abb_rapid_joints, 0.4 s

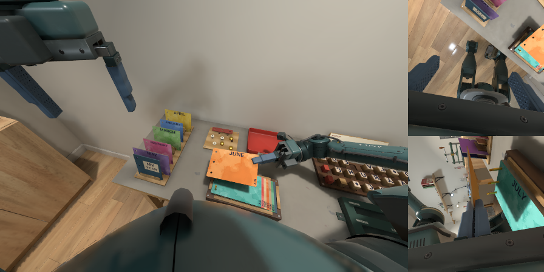R joints 68 81 -104 106 -8 59 -39, 336 -221 134, 0 98 -20, 13 -20 -97, 1. L joints 139 42 -100 114 -47 97 -109, 321 145 400, 0 0 -100, 0 -100 0, 110. Torso joints 399. Base. Head -8 47. Camera 109 -11 527, 68 -10 -73, -14 -99 0
T_ROB_R: MoveAbsJ [68.1,80.8,-104.3,105.9,-8.3,58.7,-39.4], vmax, fine, tool0;
T_ROB_R: g_MoveTo 1.0;
T_ROB_L: MoveAbsJ [139.2,41.7,-100.0,113.5,-47.4,97.1,-108.7], vmax, fine, tool0;
T_ROB_L: g_MoveTo 110.0;
Set_torso [398.9];
Set_base [0.0,0.0,0.0];
Set_head [-8.0,46.6];

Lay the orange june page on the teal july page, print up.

T_ROB_R: MoveAbsJ [63.1,81.8,-106.9,104.1,-4.6,63.4,-38.5], vmax, fine, tool0;
T_ROB_R: g_MoveTo 0.0;
Set_base [0.0,0.1,0.0];
